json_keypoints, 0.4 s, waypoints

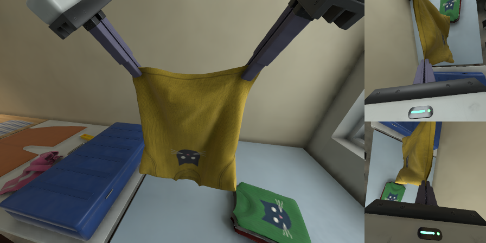R 466 -78 1316, 51 30 -81, 85 -1 53, 3. L 471 191 1316, 50 -32 -81, -85 2 -53, 3. Base. Head 10 28. Camera 160 16 1346, 87 15 -47, 17 -98 0
{"right": {"points": [405.3, -113.6, 1413.4, 456.7, -77.9, 1310.4, 475.9, -78.2, 1322.3]}, "left": {"points": [411.7, 229.7, 1412.7, 461.8, 191.4, 1310.0, 481.0, 191.0, 1322.0]}, "base": [0.0, 0.0, 0.000], "head": [0.175, 0.487]}

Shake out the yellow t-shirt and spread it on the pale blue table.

{"right": {"points": [399.6, -112.0, 1497.7, 477.5, -76.9, 1412.8, 491.2, -76.9, 1427.9]}, "left": {"points": [406.6, 229.2, 1497.2, 483.1, 190.5, 1412.7, 496.6, 190.3, 1427.4]}, "base": [0.0, 0.0, 0.001], "head": [0.173, 0.489]}
